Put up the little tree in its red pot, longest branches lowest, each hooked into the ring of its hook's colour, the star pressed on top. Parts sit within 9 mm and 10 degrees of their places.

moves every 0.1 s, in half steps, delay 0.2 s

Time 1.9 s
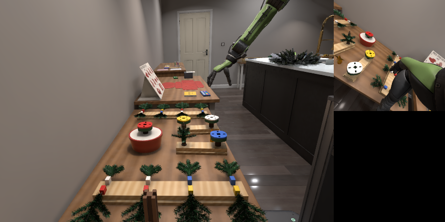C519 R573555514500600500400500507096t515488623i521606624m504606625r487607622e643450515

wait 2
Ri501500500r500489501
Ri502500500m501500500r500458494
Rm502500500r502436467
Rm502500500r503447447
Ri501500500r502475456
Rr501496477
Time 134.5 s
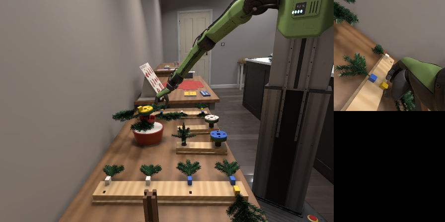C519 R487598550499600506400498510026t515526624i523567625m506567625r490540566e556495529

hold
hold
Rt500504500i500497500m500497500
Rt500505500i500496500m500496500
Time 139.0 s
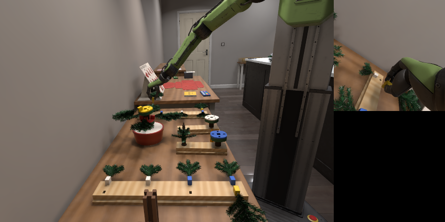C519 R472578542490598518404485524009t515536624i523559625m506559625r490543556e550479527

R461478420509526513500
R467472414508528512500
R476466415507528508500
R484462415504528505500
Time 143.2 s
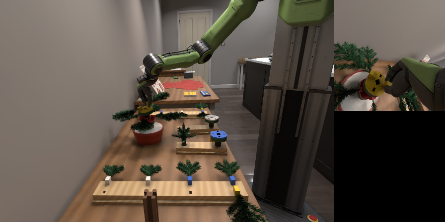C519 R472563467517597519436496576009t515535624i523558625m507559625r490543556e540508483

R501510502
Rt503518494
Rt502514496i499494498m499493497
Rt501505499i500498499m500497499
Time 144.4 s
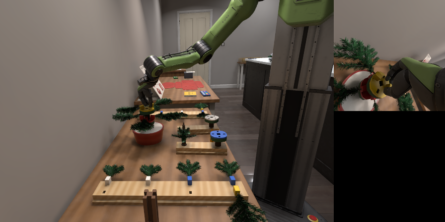C519 R472565467517597518436497576019t515530624i523564625m507564625r490542556e540508483

R500498500m499501500
R502488499r500501503
R502478499503500500500
R500470500503500500500
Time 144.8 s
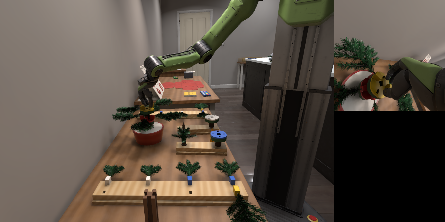C519 R472565467517597518436497576024t515527624i523566625m507566625r490540564e540508483

R500468503504500502500t500499500i500502500m500501500
R501466510505500503500
R503464524508502503500
R509466543514504504500
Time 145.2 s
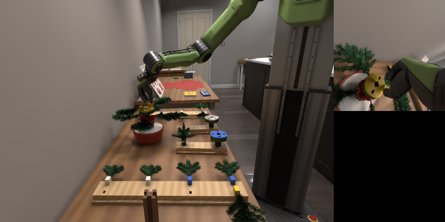C519 R472560467516597521436494576024t515527624i523566625m506567625r490540566e539507484

R513468558517506504500
R519476561518506503500
R518482551517504501500
R512490529
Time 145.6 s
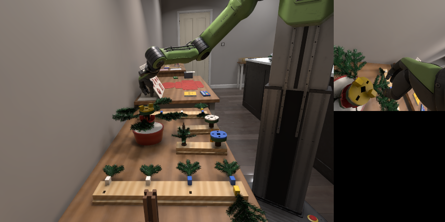C519 R474553476514595529438485577026t514527624i523568625m506568625r490540566e539504491

hold
hold
R500500500500500500500
hold
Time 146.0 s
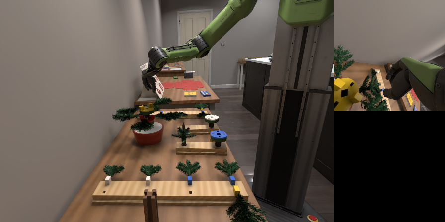C519 R476551483514592536439479577026t514527624i523568625m506568625r490540566e540502496

hold
hold
B500500504
B500500512
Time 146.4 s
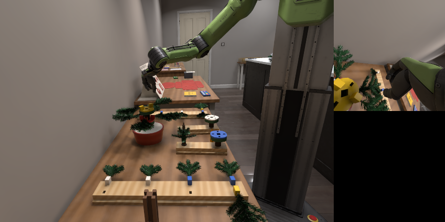C519 R476551483514592536439479577026t514527624i523568625m506568625r490540566e540502496

B500500522
R500498497 B500500532
B500500541
B500500550
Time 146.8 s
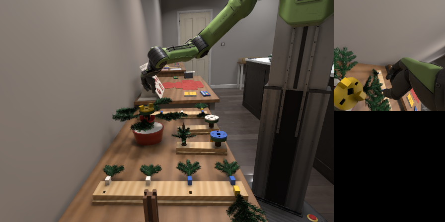C519 R475551478513592536437479575026t514527624i523568625m506568625r490540566e538502493

B500500557
R502500499 B500500564
B500500570
B500500575
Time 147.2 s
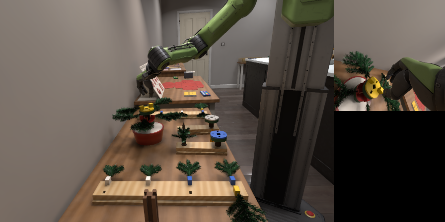C519 R473550455508592538427479565026t514527624i523568625m506568625r490540566e533502479

R500498497 B500500579
B500500582
B500500583
B500500585
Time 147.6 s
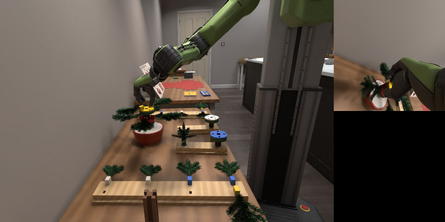C519 R476550419499592538415479548026t514527624i523568625m506568625r490540566e530502455

B500500584
B500500582
B500500580
B500500576
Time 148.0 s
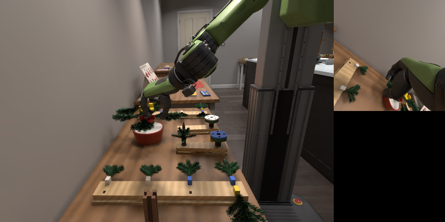C519 R488550381490592537406480526026t514527624i523568625m506568625r490540566e532502429

B500500571
R501500502 B500500565
B500500558
B500500550
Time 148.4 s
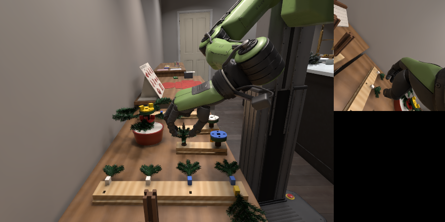C519 R507550349482592534402479504026t514527624i523568625m506568625r490540566e539502406

B500500542
B500500533
R498500501 B500500524
B500500514
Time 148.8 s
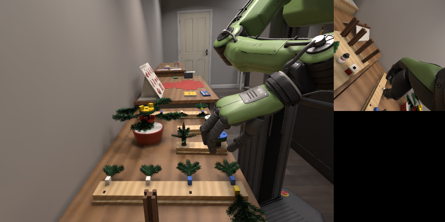C519 R524550330477592531403479489026t514526624i523568625m506568625r490540566e547502391

R498500501
hold
hold
R500500500
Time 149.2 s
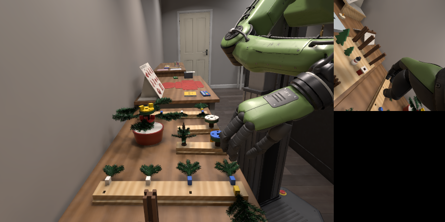C519 R530550325475592530403479485026t514526624i523568625m506568625r490540566e550502387

hold
hold
R507520517504500499500
R513542536510500496500
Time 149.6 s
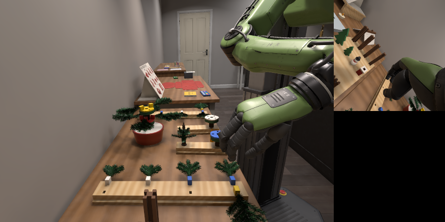C519 R530550325475592530403479485026t514526624i523568625m506568625r490540566e550502387

R518558556514500495500
R520566568516502494500
R523574578517504493500
R523580581517508493500
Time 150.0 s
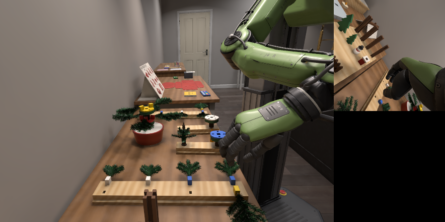C519 R532559334478590537403483484026t514526624i523568625m506568625r490540566e551505391

R525586574512514492500
R527590564506518492500
R528588547499520493500
R528578532495520494500
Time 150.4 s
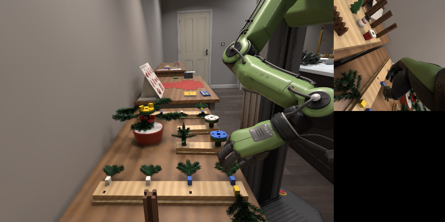C519 R538577350486587547401489490026t514526624i523568625m506568625r490540566e555512399

R523564517495516494500
R518548511496510495500
R510526505497506497500
hold
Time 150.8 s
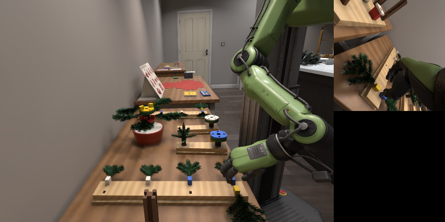C519 R543592356495589546400494502026t514526624i523568625m506568625r490540566e563517401

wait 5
R500500500
R500502500
R497516500499500498500
R496532501496500495500
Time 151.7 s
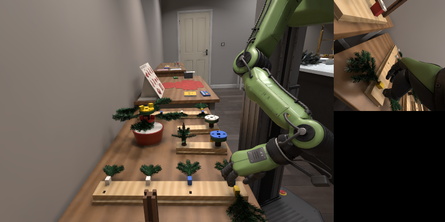C519 R544594357497589546400494504026t514526624i523568625m506568625r490540566e565518400

R497536500496502495500
R498530501t501504500i500497500m500496500
R501518502t501505500i500496500m500495500
R501506502499500498500t500505500i500496500m500495500
